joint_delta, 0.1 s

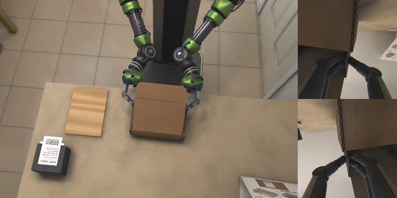R joints -28 -12 78 -106 -58 27, 541 -117 110, 97 23 -2, -23 97 -2, 0, tips 0 -9 144, 12 6 145, -12 6 146. L joints -36 -9 75 -101 -68 24, 537 89 111, 98 -18 -2, 18 98 2, 0, tips 0 7 144, 12 -7 146, -12 -7 146. Torso joints 781. Base. Camera 947 14 1193, -37 -7 -93, -13 99 -2

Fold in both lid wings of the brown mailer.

R500508468466487547500t500512494i500488494m500491496 L498507473478490534501t500487494i500511495m500512495 B500500500
